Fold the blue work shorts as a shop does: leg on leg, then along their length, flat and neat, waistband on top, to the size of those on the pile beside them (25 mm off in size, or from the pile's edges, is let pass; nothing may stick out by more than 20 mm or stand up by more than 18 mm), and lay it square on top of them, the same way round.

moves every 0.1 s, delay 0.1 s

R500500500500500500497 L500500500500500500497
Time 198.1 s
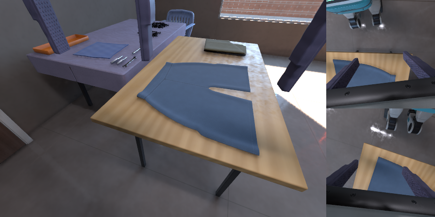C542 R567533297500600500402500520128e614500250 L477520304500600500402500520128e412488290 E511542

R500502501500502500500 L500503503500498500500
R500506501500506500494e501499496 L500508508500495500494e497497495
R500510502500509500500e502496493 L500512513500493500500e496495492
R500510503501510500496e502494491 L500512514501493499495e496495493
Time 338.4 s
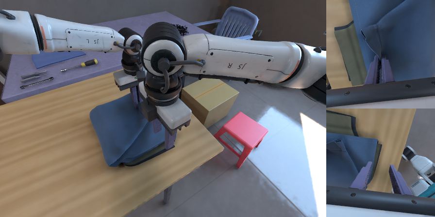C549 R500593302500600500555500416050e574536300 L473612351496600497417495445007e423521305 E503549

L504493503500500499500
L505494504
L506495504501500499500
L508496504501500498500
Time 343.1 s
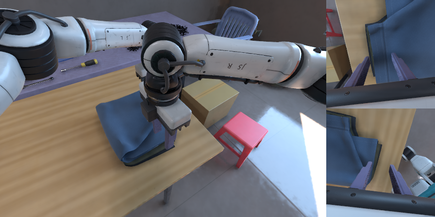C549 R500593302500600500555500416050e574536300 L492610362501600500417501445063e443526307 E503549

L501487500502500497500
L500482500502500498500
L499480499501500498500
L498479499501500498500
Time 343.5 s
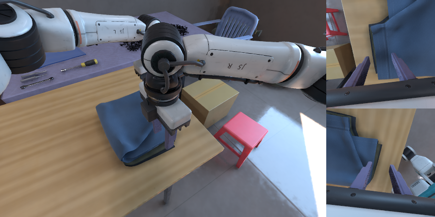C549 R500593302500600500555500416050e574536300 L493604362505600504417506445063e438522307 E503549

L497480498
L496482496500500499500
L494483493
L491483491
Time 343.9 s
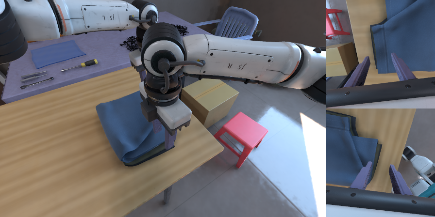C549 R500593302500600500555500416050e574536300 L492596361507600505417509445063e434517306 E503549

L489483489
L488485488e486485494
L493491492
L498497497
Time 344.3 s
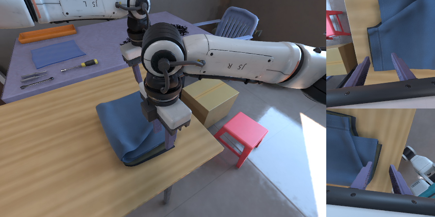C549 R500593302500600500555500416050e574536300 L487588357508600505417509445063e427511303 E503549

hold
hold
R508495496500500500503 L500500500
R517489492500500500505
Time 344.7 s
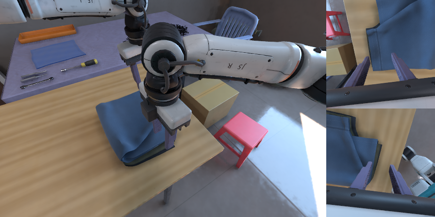C549 R500593302500600500555500416050e574536300 L486588356508600505417509445063e426510303 E503549

R525485489e526482493
R528484487499500500505e528479491
R530482485e529485489
R531481484500500500503e531483486
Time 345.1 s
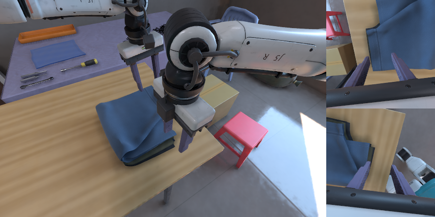C549 R508587298500600501555501416059e584529297 L486587356508600505417509445063e426510303 E503549

R531481485e528485485
R529482486499500499500e527484484
R525485488e523487485
R520488490e518491487
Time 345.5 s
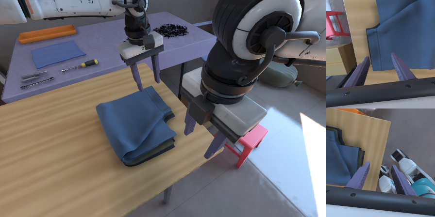C549 R523579291500600501555501416062e597523290 L486588356508600505417509445063e426511303 E503549

R511493494e511497493
R504498498499500500503
hold
R500500501500500499500
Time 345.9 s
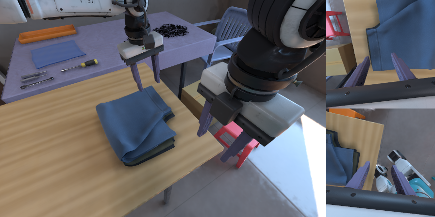C549 R528575288499600500555500416062e603521286 L486588356508600505417509445063e426510303 E503549

hold
hold
hold
hold
R488504503500500500496 L490501499500500501496
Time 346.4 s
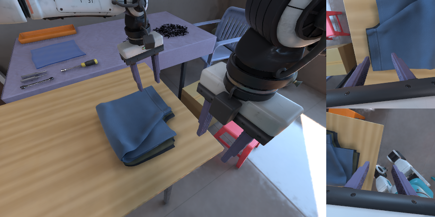C549 R528575288500600500555500416065e602521286 L486588356508600505417509445063e426510303 E503549

R475507507500500500491 L481502497499500501490
R468509509 L475503496
R465510510500500501495 L472503495499500501483
R463511511 L471503495
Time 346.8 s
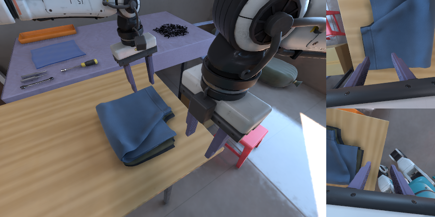C549 R519578291501600500555499416056e593521292 L480588355507600504417508445059e421510301 E503549

R462512511501500500493 L470504495499500501491
R460513511 L468505495499500501500
R459513512500500501494 L468505494499500502491
R461513511500500501500 L470506495
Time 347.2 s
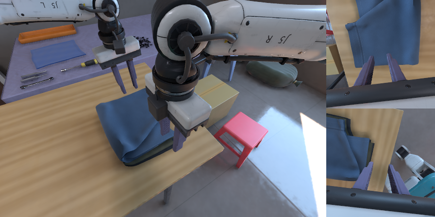C549 R502583296501600500555499416043e577522298 L466590353505600503417506445037e410511298 E503549

R463513511501500501492 L471507495499500501490e482500491
R464513510 L472507495499500502500
R467513509500500501493 L474507496499500502492
R470514509 L477508496498500502500
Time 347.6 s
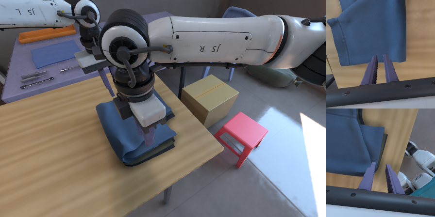C549 R486589300501600500555499416029e560525300 L453593351503600502416504445018e402511294 E503549

R473513508501500501494 L479508497498500502490
R478512506 L483508498
R481512505 L486508498500500501500
R483512504 L488509498
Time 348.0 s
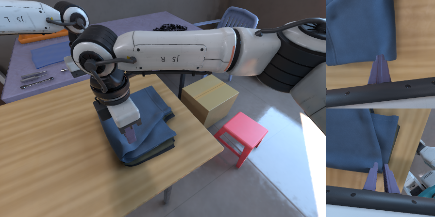C549 R474595304500600500555500416016e549528300 L444596349501600500416501445000e397513292 E503549

R486511503 L490509498
R489510502 L492509498
R490509502 L493509499
R492508502 L494508500
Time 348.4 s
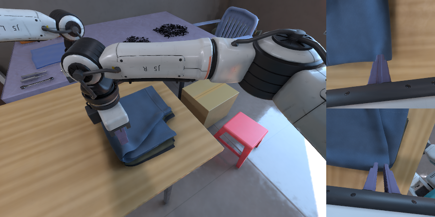C549 R468599305500600500555500416016e542531299 L439600349500600500416500445000e394515291 E503549

R494508501 L496508500
R496507501 L497507500
R497505500 L498506500
R499503500
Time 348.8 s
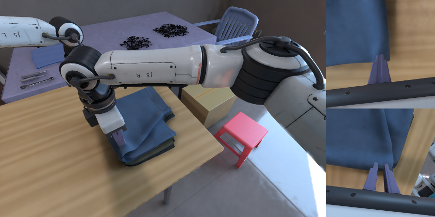C549 R465603306500600500555500416016e539533298 L437604349500600500416500445000e393517290 E503549

L500501500
R500500500
hold
hold
R500503500 L500503500
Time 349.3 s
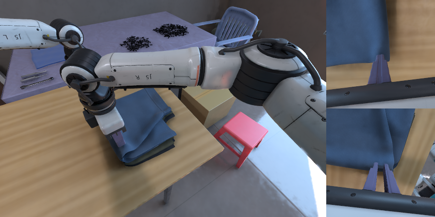C549 R464604306500600500555500416016e539533298 L437605349500600500416500445000e393517290 E503549

R500506500 L500506500
R500508500 L500508500
R500510500 L500508500
R500511500 L500509500
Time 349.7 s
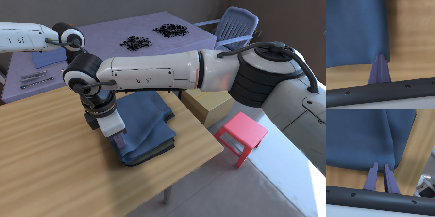C549 R464607306500600500555500416016e539534298 L437608349500600500416500445000e393518291 E503549

R500511500 L500510500e502502502
R500510500 L500510500e502502502
R500510500 L500508500e502502502
R500509500 L500508500
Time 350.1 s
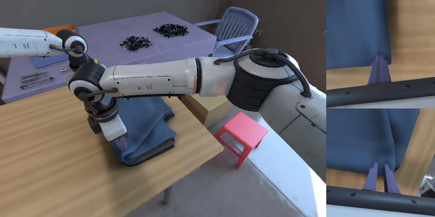C549 R464611306500600500555500416016e539537298 L437612348500600500416500445000e394520292 E503549

R501507500 L500506500
R501505501 L500504500
hold
hold
L500502500499500500500
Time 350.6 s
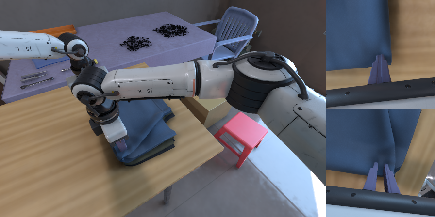C549 R464613306499600500555501416016e539538298 L437613349500600501416500445000e394520292 E503549

hold
hold
hold
R501503501500500499500
hold
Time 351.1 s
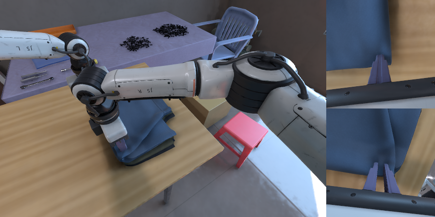C549 R464613306499600500555501416016e539538298 L437613349500600500416500445000e395520292 E503549

hold
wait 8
R501500501 L500499500
R501496501 L500495500
R501493500 L500491500
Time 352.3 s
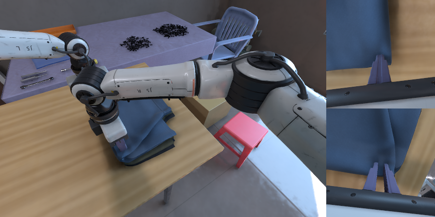C549 R464613306500600500555500416016e538538298 L437613349500600500416500445000e395520292 E503549

R501490500 L500489500
R501489500 L500488499
R500488500 L500488499
R500487500 L501487500
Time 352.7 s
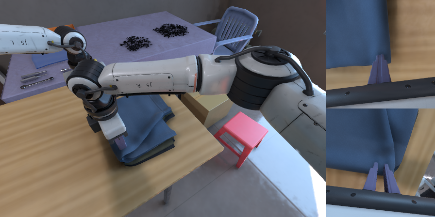C549 R464609306500600500555500416016e539535298 L437609349500600500416500445000e394518291 E503549

R501487500 L501487500
R501487500 L501488500
R501486499500500500507 L501488500500500500514
R504486498 L503488500500500500510
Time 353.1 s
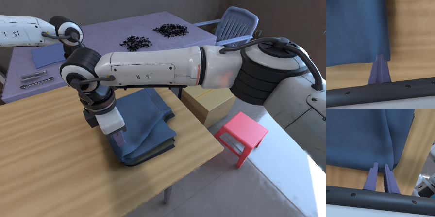C549 R465604306500600500555500416016e539532298 L437603348500600500416500445000e393516290 E503549

R509486497500500500513 L505488500501500499518
R515486496 L509489499
R519485494500500500507 L512489499500500500515
R525485492 L515489499500500500500
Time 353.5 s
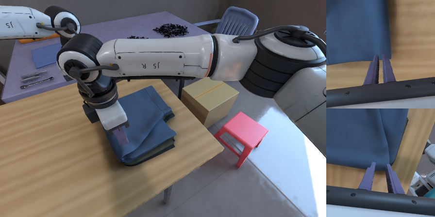C549 R468597304500600500555501416029e544529299 L439597348501600501416501445011e394514290 E503549

R530486491499500499505 L517489499500500499507e508492503
R534487490 L520489499e510491504
R537487488499500500506 L523490499501500499508e511493505
R540487486 L524491498e511495505
